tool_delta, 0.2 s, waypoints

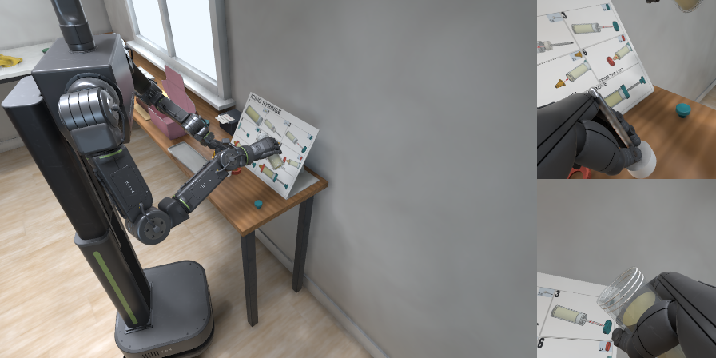R 16 623 913, 43 61 66, 77 -63 8, 0, tips 13 30 102, 17 46 103, 4 35 98, -10 42 101, -24 56 91. L -162 759 976, 15 86 -49, -96 2 -28, 0, tips 13 -32 104, 20 -44 105, 5 -45 106, -8 -35 48, -18 -35 43. Base. Camera 1725, 0 64 77, 100 0 0

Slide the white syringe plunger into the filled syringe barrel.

R500500500500500500500t500522492i500492497m500497498r500497499l500499500 L542473448510522504500t500485494i498506497m499511494r500500500l500501501 B500500500
